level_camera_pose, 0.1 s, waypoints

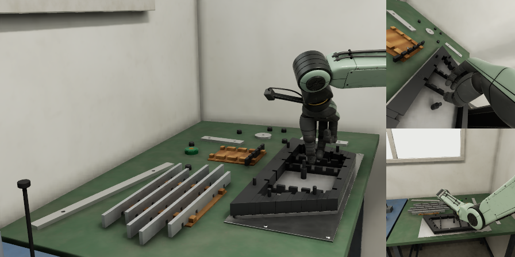R 291 356 1072, 1 100 2, 47 -2 88, 18, tips 19 37 149, 31 74 150, 9 74 150, -14 48 77. Base. Camera 417, -1 25 97, 100 4 0
R573589518501600502547498588018t500500500i500500500m500500500r500500500 B500500500

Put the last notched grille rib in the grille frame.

R573582518500600501547499588017t500501500i500499500r500500503
